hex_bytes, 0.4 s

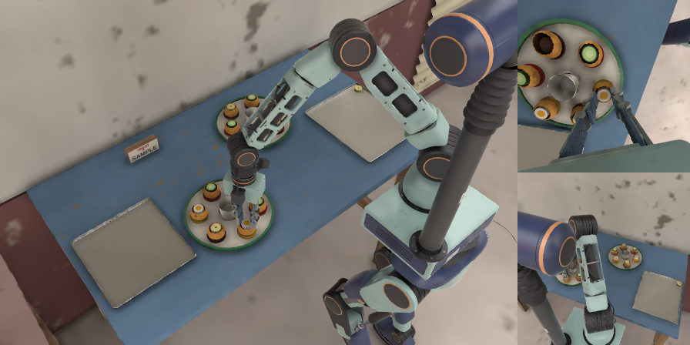R -49 1150 849, 1 100 0, 91 0 -41, 29. Base. Camera 1217, -1 75 67, 100 1 0

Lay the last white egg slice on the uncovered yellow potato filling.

8047FD804800800800B6A800800800
